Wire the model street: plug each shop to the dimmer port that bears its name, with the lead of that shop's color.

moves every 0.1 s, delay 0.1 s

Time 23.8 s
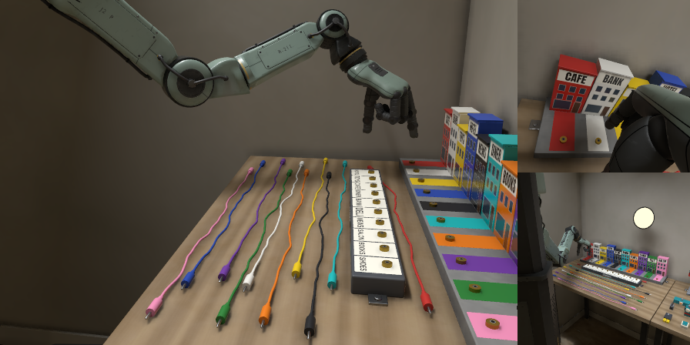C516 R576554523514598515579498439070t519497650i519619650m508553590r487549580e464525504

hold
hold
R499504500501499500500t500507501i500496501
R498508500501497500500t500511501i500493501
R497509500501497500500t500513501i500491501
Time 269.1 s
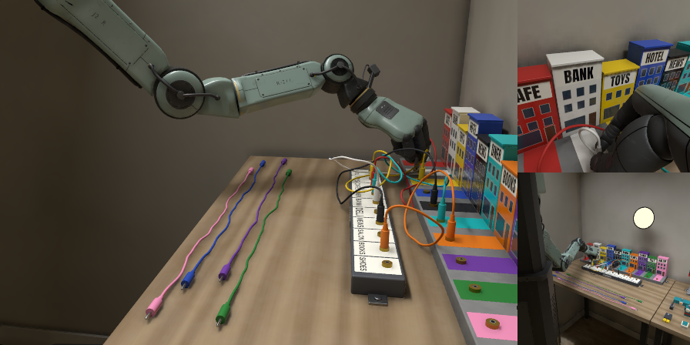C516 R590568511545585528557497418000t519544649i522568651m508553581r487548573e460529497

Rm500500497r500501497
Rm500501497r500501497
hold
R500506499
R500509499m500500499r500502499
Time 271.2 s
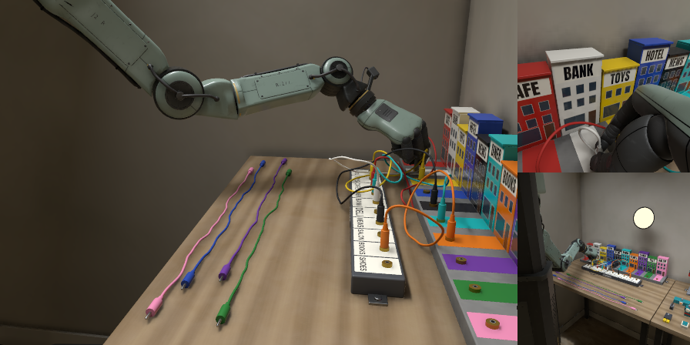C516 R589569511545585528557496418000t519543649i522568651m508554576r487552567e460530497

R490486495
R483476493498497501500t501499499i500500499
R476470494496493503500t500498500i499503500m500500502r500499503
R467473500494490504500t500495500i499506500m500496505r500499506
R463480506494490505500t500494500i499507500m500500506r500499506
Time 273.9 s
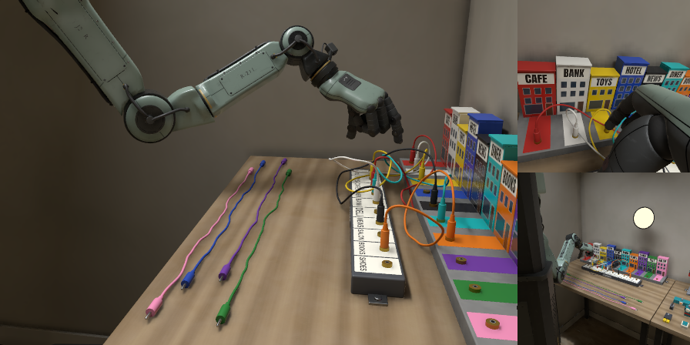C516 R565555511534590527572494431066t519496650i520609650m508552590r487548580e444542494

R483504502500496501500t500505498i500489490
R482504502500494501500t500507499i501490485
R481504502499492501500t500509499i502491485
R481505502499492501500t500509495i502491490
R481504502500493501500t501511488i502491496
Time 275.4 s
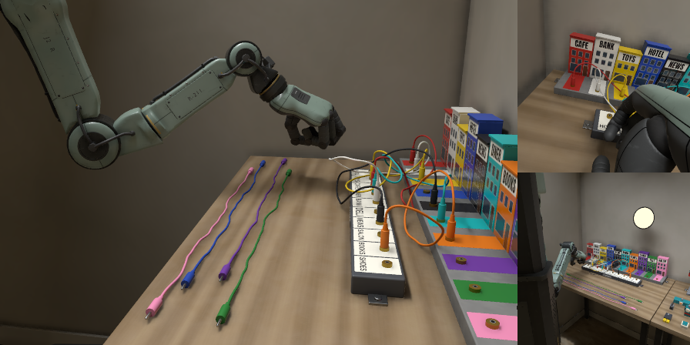C516 R533563515518592535593495464012t522534629i523577630m508552590r487548580e418553486

R482508502500493500500t500501500i500499500m499500500
R482508502500493501500t500501499i500498499
R484508502500493501500t500500501i500502500
R488510501r500500501
R491513500500498500500i500501501
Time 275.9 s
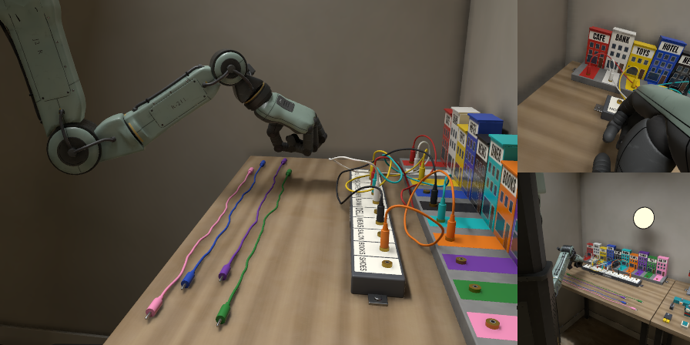C516 R523567517512592537597496477008t522537628i524575630m507552589r487548579e409555484

R493514501500498500500m501500500
R494514501
R493514501500499501500
R494513501500498500500
R496508500500499500500
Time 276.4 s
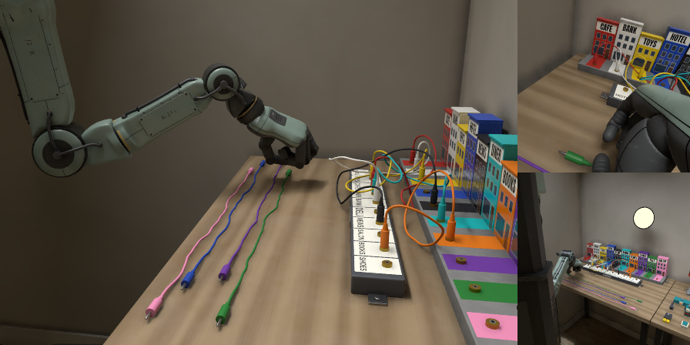C516 R519575517511592537598497480009t523536629i524576631m508552590r487548580e403555483

Rt500500499
hold
hold
R502504510
R503508519
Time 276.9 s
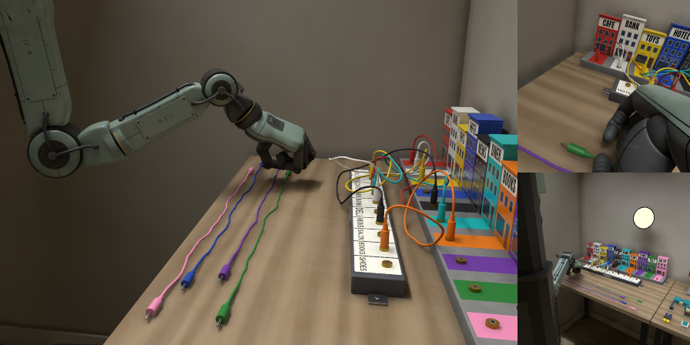C516 R518577518511592538598497480009t522536628i524576631m508552590r487548580e402556482

R503510517
R502511511501501500500
R501512506
R500511502500500500500
R499507501
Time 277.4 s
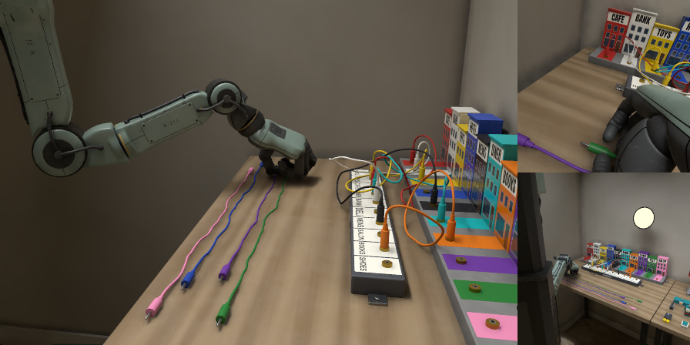C516 R519583525511592538598497480009t522536628i524576631m508552590r487548580e403556483

hold
R500504500t499499502
hold
Rt499500502i500498500
Rt499504501i500495500
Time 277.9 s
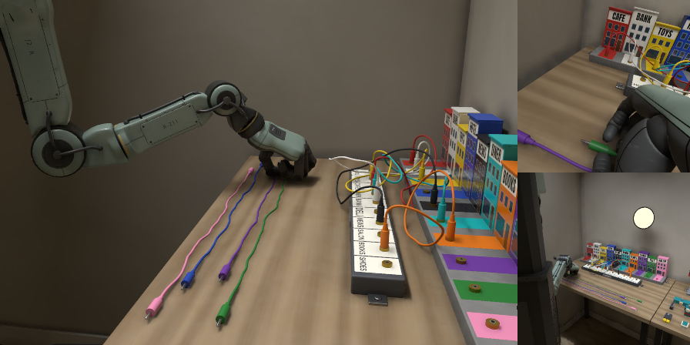C516 R519584525510592538598497480008t523537628i524576631m508552590r487548580e402555483

hold
Ri500495500
Ri501495500
R501504500i501495500
Rt499502501i501495500
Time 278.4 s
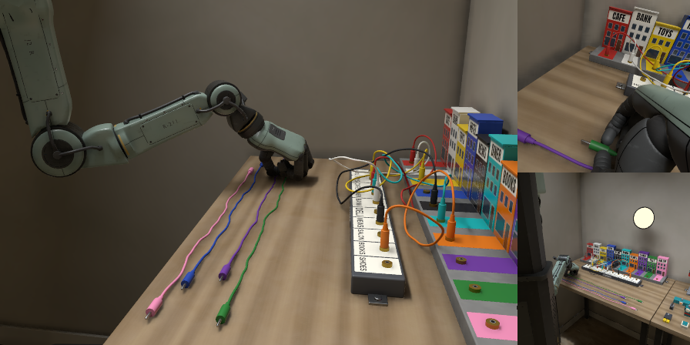C516 R519584525510592538598497480001t523540628i525569631m508552590r487548580e402556483

Rt499499500i500499499
Rt499503499i500496498m500500499r500500498
Rt500507497i501493496m500499496r500500496
R500502500t500510497i502491496
R500495499m500500496r500500496
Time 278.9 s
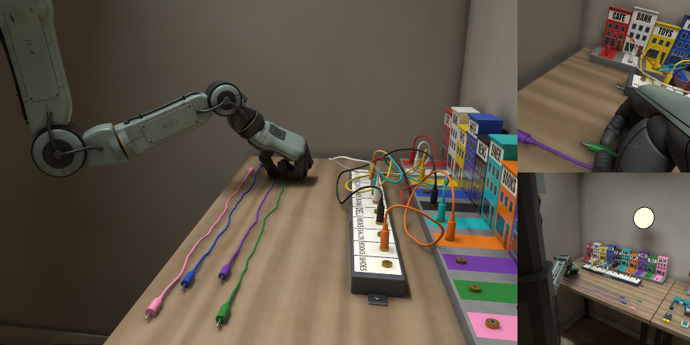C516 R519584525510592538598497480000t523540627i525565630m508552587r487548577e403556483

R501486498499500500500m500500496r500500497
R503472494494499499500t501508497m500500496r500500497
R505462488488497498500t501507498i501494497m500500496r500500497
R509460477482496498500t501507497i501493496m500500496r500501497
R512463466478495498500t501508496i501492495m500500496r500501497
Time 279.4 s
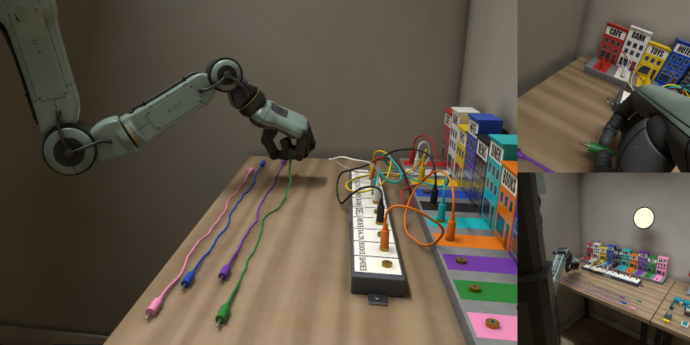C516 R521571520511596526598493483000t522541629i526565631m508552581r487549572e407555485

R514469460476494498500t501509496i501491495r500501497
R515476457475495498500m500501498r500501497
R515481456475495498500
R515485457476495497500
R515488458476495497500m500501499r500502499
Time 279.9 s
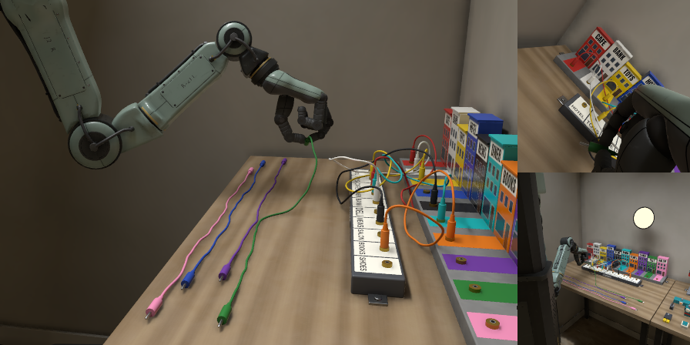C516 R528556495515597483599485499000t522542629i526565631m508553577r487550568e420552487

R515489457476495497500
R515491457476495497500
R515493457475495497500
R515493456476495497500
R515495455476495497500
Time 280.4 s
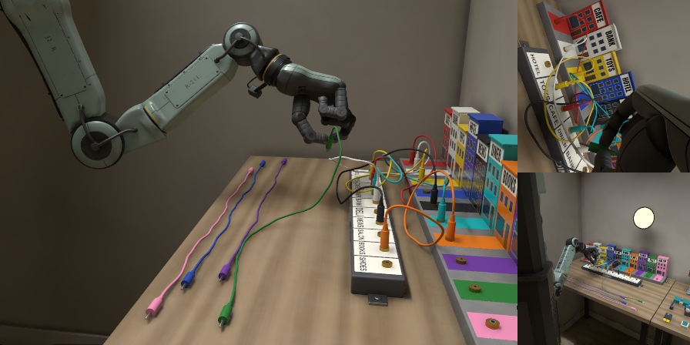C516 R537550469522579443597484516000t522542629i526565631m508554576r487552567e422552485

R517498453476494497500
R520503454476494497500
R527517464476495497500
R531531476478495497500
R522537489486496498500
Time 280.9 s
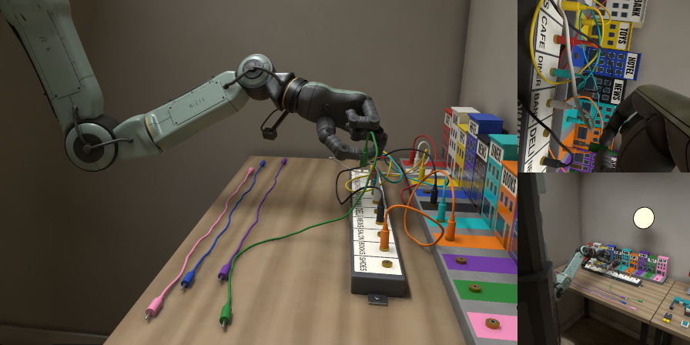C516 R549553445531547417595491531000t522542629i526565631m508554576r487552567e421552481

R510534498
R502521501
hold
Rt500507497i500493497
Rt500504498i499495498
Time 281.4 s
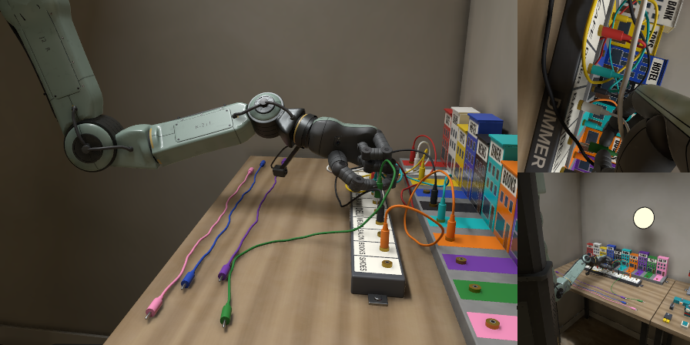C516 R554564443534539415594493534000t522541629i526565631m508554576r487552567e421552481

Ri500495498
Rt501505498r500499501
Rm500500501
R501502500499500498500t501508497i501492496
R501504500499500497500t501509496i502491495
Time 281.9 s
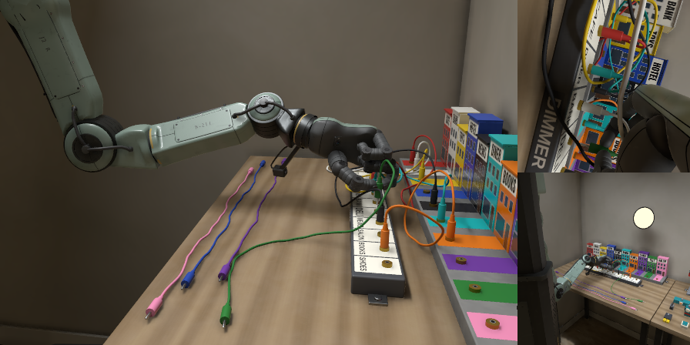C516 R554564443534539415594492534000t522541629i525565631m508554576r487551568e421552481

R501505501m500500499
R501505501
R500504500t501510496r500501499
R500504500
R500504500
